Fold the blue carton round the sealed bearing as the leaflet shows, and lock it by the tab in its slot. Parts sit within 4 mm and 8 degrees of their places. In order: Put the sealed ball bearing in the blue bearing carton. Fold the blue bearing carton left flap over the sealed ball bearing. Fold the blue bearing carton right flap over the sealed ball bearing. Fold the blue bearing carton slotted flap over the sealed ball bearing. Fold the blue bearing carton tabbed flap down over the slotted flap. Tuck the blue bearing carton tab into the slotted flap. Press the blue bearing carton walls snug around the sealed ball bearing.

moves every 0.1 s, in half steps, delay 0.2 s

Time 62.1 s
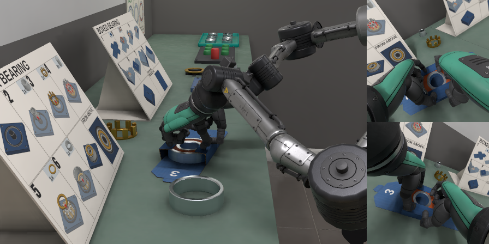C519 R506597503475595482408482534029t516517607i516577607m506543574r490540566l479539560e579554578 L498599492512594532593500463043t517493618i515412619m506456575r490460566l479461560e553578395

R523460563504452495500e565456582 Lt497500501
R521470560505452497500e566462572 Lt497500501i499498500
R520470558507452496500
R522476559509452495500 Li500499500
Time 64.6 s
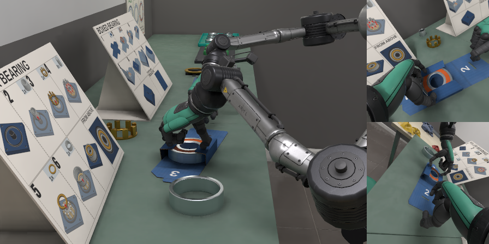C519 R514602538496599488466487407029t516517607i516578607m506543574r490540566l479539560e598551598 L499599492513594532593500464042t516493618i515414619m506456575r490460566l479461560e553578395

R502530522t502511500i502488501 Lt492499501
R502530515t501508500i501495500
R500526507t500502500
R498522501t499498498i500495497m500500499r500500499l500501499 L499516498
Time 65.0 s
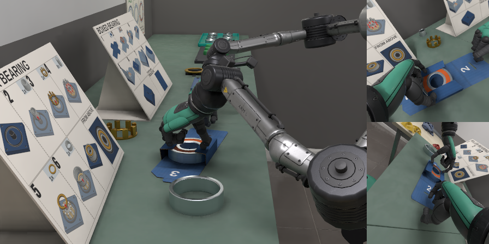C519 R514607541496599488466487407012t517528607i518566608m506543574r490540566l479539560e599553599 L499599492513594532593500464042t516492618i515414619m506456575r490460566l479461560e553578395

R496516498t500495500i500498500m499500500r500501500l500501500 Lt492500500i501500500
R498510497t500502500i500498501
Ri500500501r500500501l500500501 Lt491500500
hold
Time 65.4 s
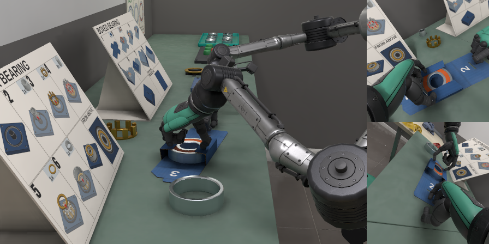C519 R514610541495599488466487407012t517526605i518564608m506543574r490541566l478540559e599554598 L499599492513594532593500464042t516492618i515414619m506456575r490460566l479461560e553578395

Rt501507498i501492496m501500498r500500499l501500499
Rt502513495i503486493m501500497r500500497l501500497
R495504491t501499501i500502501m500500501r499500500l501500500e493494497
R491500485t500495503r500500501l500500501
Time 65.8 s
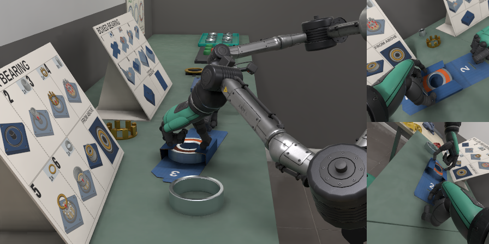C519 R514610541496599489466488407000t518535604i519557604m506543572r490540565l479539559e599554598 L499599493513594532593500464042t515492618i516414619m506456575r490460566l479461560e553578395

R490500480t500492504 Li499500500
R491502482t499495503
Lt491501500
R496504493
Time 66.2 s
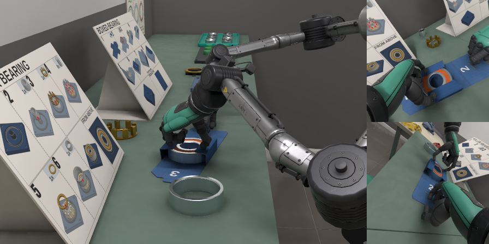C519 R513609538496599488466488407010t518529606i518564608m506543574r490540566l479539559e597553597 L499599493513594532593500463042t515492618i515414619m506456575r490460566l479461560e553578395

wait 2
Rt499501500 Lt492501500
hold
R496506493t499502500
hold
Rt499503499 Li501499500
Rt499504499 Lt493501500
Rt499505499
